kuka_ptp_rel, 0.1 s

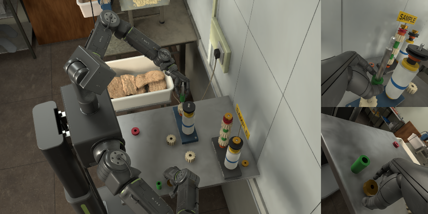R joints 64 66 -105 124 95 -43 -67, 283 -165 16, 0 0 -100, -34 94 0, 29, tips 13 11 105, 12 68 105, 5 37 62, -8 34 55, -18 33 50. L joints 101 66 -130 109 -6 21 145, 462 157 168, -28 -76 -59, -94 34 0, 10, tips 13 -24 104, 13 -53 105, 6 -38 53, -9 -35 47, -18 -35 42. Torso joints 802. Base. Camera 91 -784 1476, 16 57 -81, 95 -32 -4

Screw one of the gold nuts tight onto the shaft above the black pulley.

R: GRIP(28.8)
L: PTP_REL {A1 -2.50, A2 -0.40, A3 1.42, A4 -1.00, A5 0.86, A6 0.04, A7 -1.84}
L: GRIP(0.0)
